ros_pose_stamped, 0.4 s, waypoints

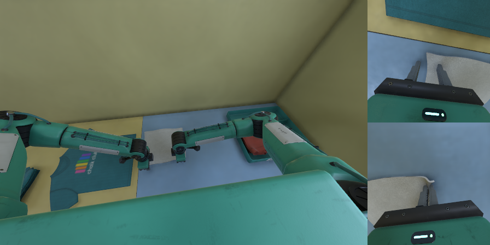R 412 -27 16, 0 1 -100, -100 -1 0, 4. L 401 160 16, 1 0 -100, 100 0 1, 44. Base. Head -8 52. Camera 129 -10 727, 61 -9 -79, -14 -99 0
right_pose: {position: {x: 0.4123, y: -0.0273, z: 0.0163}, orientation: {x: -0.709, y: 0.705, z: 0.001, w: 0.003}}
right_gripper: {position: 0.0039}
left_pose: {position: {x: 0.4011, y: 0.1599, z: 0.0158}, orientation: {x: 0.707, y: 0.708, z: 0.005, w: 0.003}}
left_gripper: {position: 0.0444}
base: {forward: 0.0000, left: 0.0000, turn_left: 0.000}
head: {pan: -0.138, tilt: 0.907}

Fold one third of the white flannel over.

right_pose: {position: {x: 0.4131, y: -0.0276, z: 0.0156}, orientation: {x: -0.708, y: 0.706, z: 0.001, w: 0.001}}
right_gripper: {position: 0.0036}
left_pose: {position: {x: 0.4010, y: 0.1605, z: 0.0130}, orientation: {x: 0.706, y: 0.708, z: 0.003, w: 0.002}}
